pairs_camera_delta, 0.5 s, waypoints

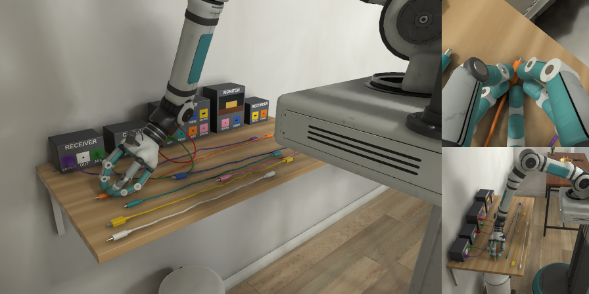R -262 97 800, -60 78 -19, -44 -12 89, 16, tips 0 -16 146, 16 -5 147, 10 14 146, -8 13 146, -14 -6 146. Base. Camera 1336, 1 -93 -38

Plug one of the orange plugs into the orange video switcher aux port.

position x=-1 y=+6 z=+2 rotation rx=-0.1 ry=-0.3 rz=+0.1 grip=-16 thumb thumb_x=+0 thumb_y=+9 thumb_z=+1 index index_x=-10 index_y=+3 index_z=+0 middle middle_x=-5 middle_y=-7 middle_z=+1 ring ring_x=+5 ring_y=-8 ring_z=+2 little little_x=+6 little_y=+4 little_z=+1 | base forward=+0 left=+0 turn_left=+0.0
